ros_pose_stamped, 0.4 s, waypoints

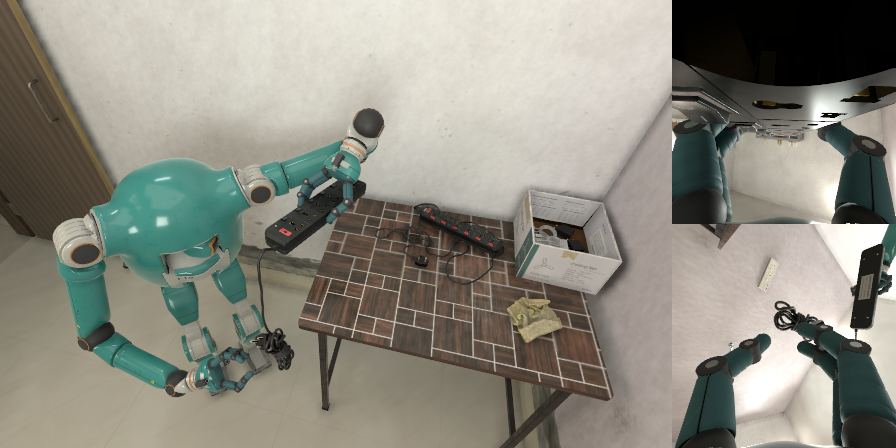R 471 13 39, 46 75 47, -71 0 70, 29, tips 0 -23 145, 12 22 147, -12 23 147. L 411 279 421, 30 -76 -58, 93 37 0, 62, tips 0 37 145, 12 -42 145, -12 -41 147. Camera 977 -9 972, -63 37 -68, 51 86 0
right_pose: {position: {x: 0.4712, y: 0.0129, z: 0.0386}, orientation: {x: -0.027, y: 0.516, z: 0.706, w: 0.484}}
right_gripper: {position: 0.0286}
right_thumb: {thumb_x: 0.0000, thumb_y: -0.0233, thumb_z: 0.1452}
right_index: {index_x: 0.0115, index_y: 0.0222, index_z: 0.1467}
right_middle: {middle_x: -0.0115, middle_y: 0.0226, middle_z: 0.1465}
left_pose: {position: {x: 0.4111, y: 0.2790, z: 0.4211}, orientation: {x: 0.499, y: 0.736, z: -0.256, w: 0.379}}
left_gripper: {position: 0.0616}
left_thumb: {thumb_x: 0.0000, thumb_y: 0.0375, thumb_z: 0.1451}
left_index: {index_x: 0.0115, index_y: -0.0416, index_z: 0.1455}
left_middle: {middle_x: -0.0115, middle_y: -0.0408, middle_z: 0.1467}

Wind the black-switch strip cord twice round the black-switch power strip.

right_pose: {position: {x: 0.4760, y: 0.0034, z: 0.0415}, orientation: {x: -0.078, y: 0.453, z: 0.656, w: 0.598}}
right_gripper: {position: 0.0285}
right_thumb: {thumb_x: 0.0000, thumb_y: -0.0234, thumb_z: 0.1450}
right_index: {index_x: 0.0115, index_y: 0.0222, index_z: 0.1471}
right_middle: {middle_x: -0.0115, middle_y: 0.0229, middle_z: 0.1463}
left_pose: {position: {x: 0.4025, y: 0.2510, z: 0.4357}, orientation: {x: 0.499, y: 0.734, z: -0.259, w: 0.383}}
left_gripper: {position: 0.0470}
left_thumb: {thumb_x: 0.0000, thumb_y: 0.0073, thumb_z: 0.1361}
left_index: {index_x: 0.0115, index_y: -0.0232, index_z: 0.1431}
left_middle: {middle_x: -0.0115, middle_y: -0.0083, middle_z: 0.1387}
